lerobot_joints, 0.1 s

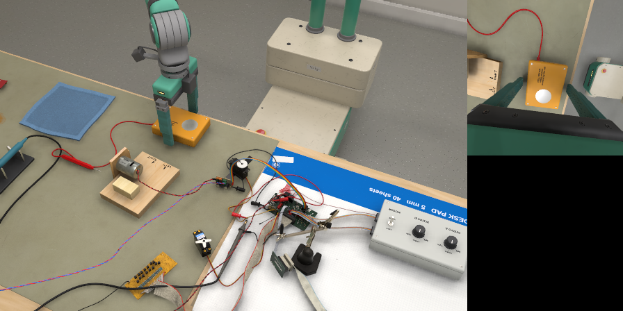R joints 54 82 -106 94 80 -75 -47, 641 -96 24, 0 1 -100, -100 0 0, 116. Camera 1425 414 912, -61 -29 -74, -42 91 0
{"j1.pos": 53.7, "j2.pos": 81.6, "j3.pos": -106.0, "j4.pos": 94.4, "j5.pos": 80.5, "j6.pos": -74.8, "j7.pos": -47.0, "grip.pos": 91}

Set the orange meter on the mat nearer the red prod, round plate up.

{"j1.pos": 53.7, "j2.pos": 81.4, "j3.pos": -106.1, "j4.pos": 94.4, "j5.pos": 80.1, "j6.pos": -74.6, "j7.pos": -46.9, "grip.pos": 91}
